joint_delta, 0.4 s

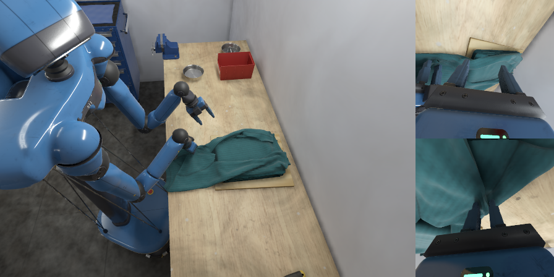R joints -39 6 115 3 -102 -13, 413 69 914, 22 24 -95, -79 61 -3, 23. L joints -2 10 135 8 -113 -77, 507 170 1052, 52 -15 -84, 85 13 51, 66. Torso joints 687. Base. Camera 373 -624 1991, 11 57 -81, 99 -14 3

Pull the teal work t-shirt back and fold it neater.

R501513523501464501503 L500501500500499500500 B500500500
